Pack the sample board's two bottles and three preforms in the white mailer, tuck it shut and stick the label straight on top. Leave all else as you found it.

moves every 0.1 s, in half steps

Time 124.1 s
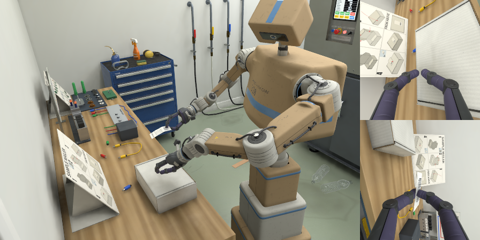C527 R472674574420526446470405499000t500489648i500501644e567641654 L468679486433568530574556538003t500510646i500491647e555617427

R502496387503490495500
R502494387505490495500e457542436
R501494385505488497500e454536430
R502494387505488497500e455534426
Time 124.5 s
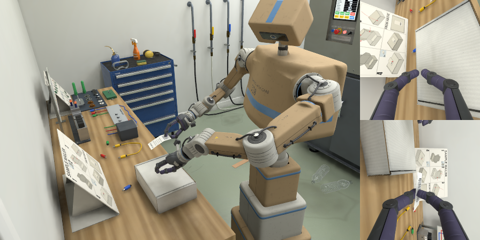C527 R472674551425530441468406494000t500489648i500501644e559650640 L468679486433568530574556538003t500510646i500491647e555617427

R502494387505490497500e456530422
R504492387507490496500
R504490389507488494500
R506490388507488494500
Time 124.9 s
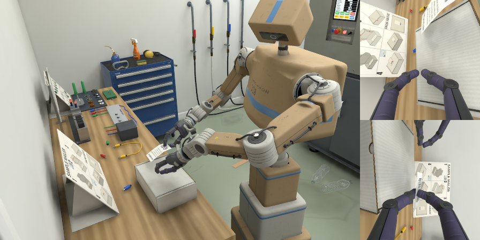C527 R472673527431535437465407487000t500489648i500501644e551655624 L468679486433568530574556538003t500510646i500491647e555617427

R506490396507490496500
R506490417507492496500
R507492439505494497500
R505494468
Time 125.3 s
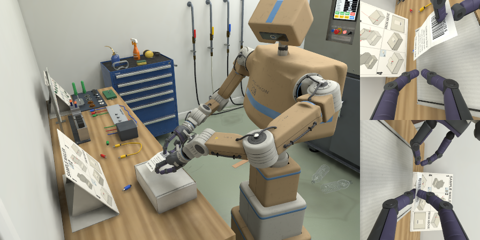C527 R473672511434539435464409481000t500489648i500501644e545656609 L468679486433568530574556538003t500510646i500491647e555617427

hold
R502496500
hold
hold
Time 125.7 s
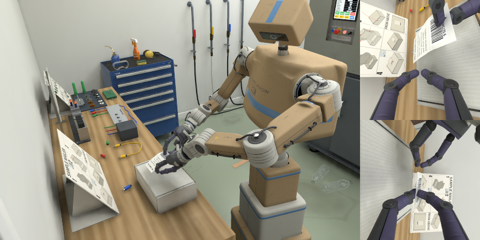C527 R473672511435539435464409481000t500489648i500501644e544656608 L468679486433568530574556538003t500510646i500491647e555617427

R502498502
R503500503 L502496502
R501500506
hold
hold
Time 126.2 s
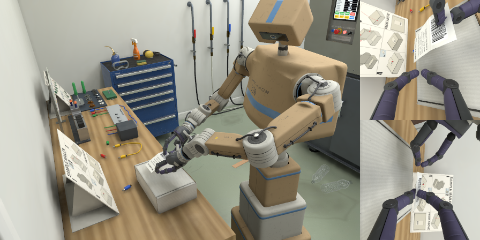C527 R472672511435539435464409481000t500489648i500501644e545656608 L468679486433568530574556538003t500510646i500491647e555617427

hold
R502510502502500500500 L502498502
R503524503
R504534507505500495500
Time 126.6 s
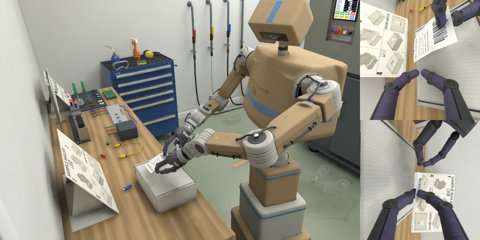C527 R472675512435540436464409480000t500489648i500501644e545657608 L468679486433568530574556538003t500510646i500491647e555617427

R508536507506500490500 L502496502
R510536506509500484500
R511534506512500479500
R508528507513500477500
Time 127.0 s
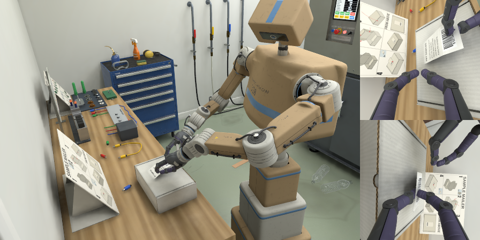C527 R474683513439550438455414475000t500489648i500501644e545657607 L468679486433568530574556538003t500510646i500491647e554617427

R507526505511500477500
R505520503510500481500
R507516503509500486500
R504506501506500490500
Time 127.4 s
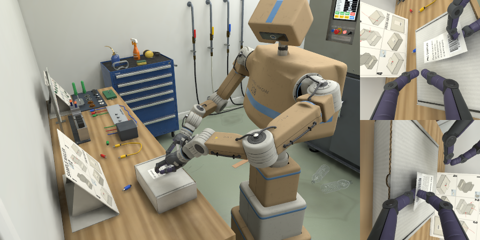C527 R475689514447562442444423469000t500489648i500501644e542655604 L468679486433568530574556538003t500510646i500491647e554617427

R502500502
hold
hold
L491504516
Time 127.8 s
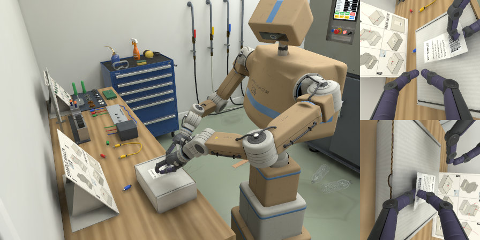C527 R475689514448564443442425468000t500489648i500501644e542655603 L468679486433568530574556538003t500510646i500491647e555617427

L481512533
L470520548
L465526555498498500500
L469528554
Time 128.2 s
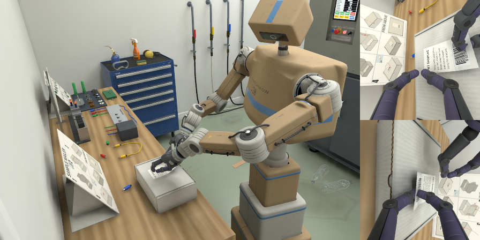C527 R475689514448564443442425468000t500489648i500501644e542655603 L462683495433568530574556538003t500510646i500491647e550620439

L473526547
L486526528
L495526513
L501522504
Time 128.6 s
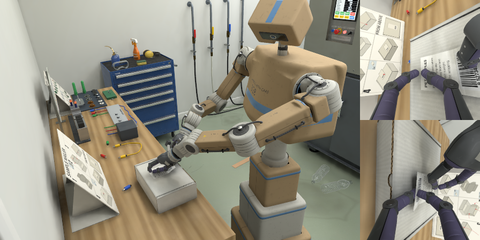C527 R475689514448564443442425468000t500489648i500501644e542655603 L457689502433568529574556538002t500510646i500491647e548623450

L502516502
L503512497
Lt500505503
Lt500507503
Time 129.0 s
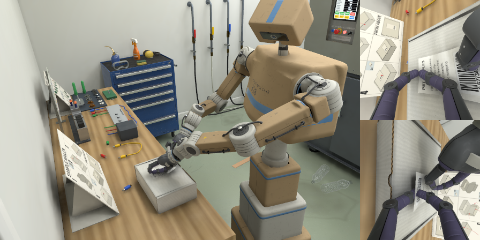C527 R475689514448564443442425468000t500489648i500501644e542655603 L457691502433568529573556538000t500505644i500490647e548624452

Lt500508504
R502496500 Lt500509504
R500490498 Lt500510505
R500482498t500506498i500495498e487492499 Lt500511505
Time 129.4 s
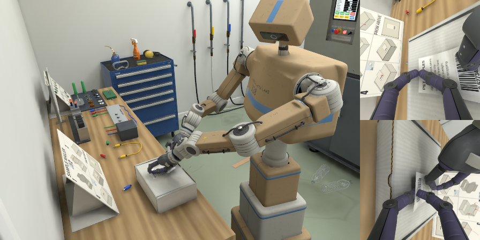C527 R475689514448564443442425468000t500489648i500501644e542655603 L457691502433568529573556538000t500505644i500490647e548624452

R500484498t500502499i500498499 Lt500512505
Rt500499500i500501500 Lt500513505
Rt500497500i500503500 L503508497t500513505
Rt500495499i500506500 Lt500514505
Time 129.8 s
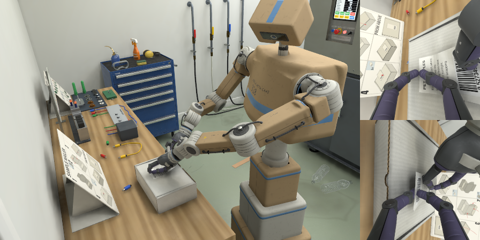C527 R475687513448564443442425468000t500487648i500502644e540654603 L457690502433568529573556538000t500506644i500490647e548624452

Rt500494499i500511502 Lt500515505
Rt500496498i500510502
Rt500498498i500508502 Lt500516506
Rt500500498 Lt500516506
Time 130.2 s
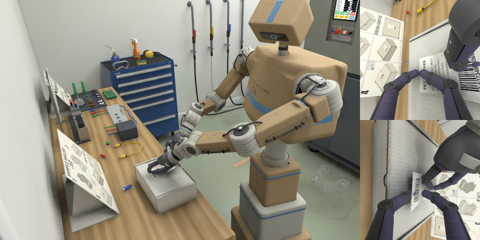C527 R474687513448564443442425468013t500482647i500512645e540654603 L457690502433568529573556538000t500507645i500490647e548624451

R509496504i500503501 Lt500517506
R511496506t500501499
R511498506 Lt500518506
R511498506t500502499
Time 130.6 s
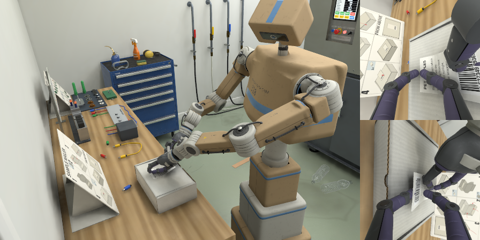C527 R475687513448564443443425468015t500483646i500515646e541654603 L457690502433568529573556538001t500508645i500490647e548624451

R512496508 Lt500518506
R512496508 Lt500519506
R511496506t500501499
R511498506 Lt500519505
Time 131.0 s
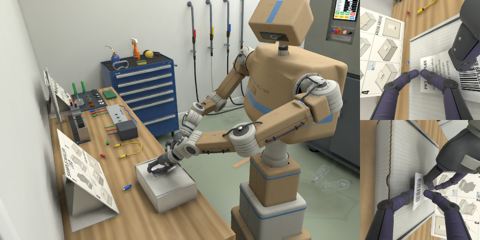C527 R476687514448563443443424468014t500484646i500515646e541655604 L457690502432568530573556538002t500509645i500490647e548623451

hold
R510498506
R510496506
R510496506
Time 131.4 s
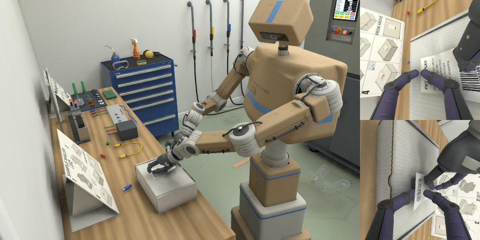C527 R476687514448564443443424468014t500484646i500515646e542655604 L457690502432568530573556538003t500510645i500490647e548623451

R510498506 Lt500517506
R510498506
Rt500501500
Lt500516505
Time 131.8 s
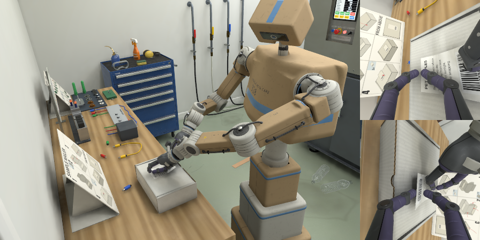C527 R478687515448564443442425468013t500485645i500515646e542655605 L457690502432567529573557538003t500510646i500490647e548623451

Rt500500501
hold
hold
Lt500516505
